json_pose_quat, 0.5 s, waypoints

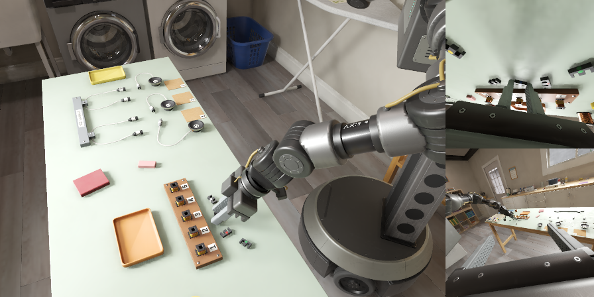R 439 -97 315, 15 98 -14, 99 -15 -3, 110. L 451 649 16, 55 18 -82, -31 95 0, 25. Camera 258 1101 654, 28 -70 -66, -93 -37 0
{"right": {"position": [0.439, -0.097, 0.315], "rotation": [0.435, -0.579, -0.485, -0.491], "gripper": 0.110}, "left": {"position": [0.451, 0.649, 0.016], "rotation": [0.298, -0.151, 0.941, 0.049], "gripper": 0.025}}

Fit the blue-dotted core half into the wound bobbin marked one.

{"left": {"position": [0.452, 0.651, 0.032], "rotation": [0.297, -0.113, 0.946, 0.069], "gripper": 0.000}}
